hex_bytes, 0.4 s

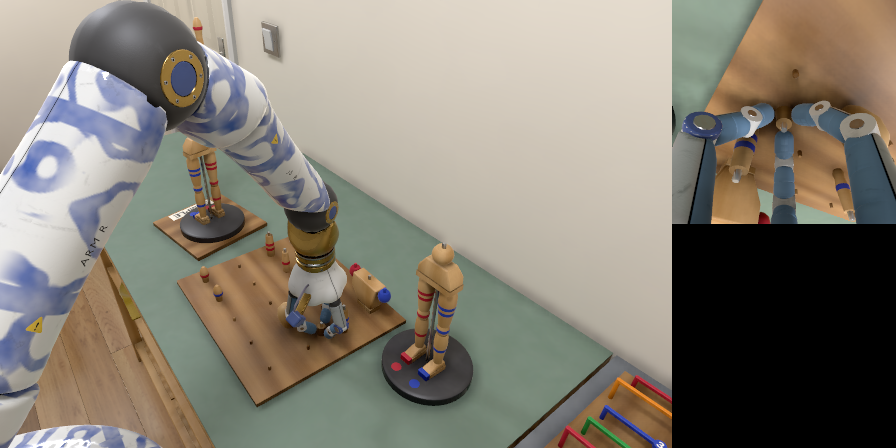R -29 597 575, 3 100 7, -66 -3 75, 19, tips 0 -19 145, 14 8 145, -15 9 145. Base. Camera 624, 0 56 83, 100 1 0

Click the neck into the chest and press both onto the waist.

8007FE807800800800CF280079F82F895850848778848847800800800
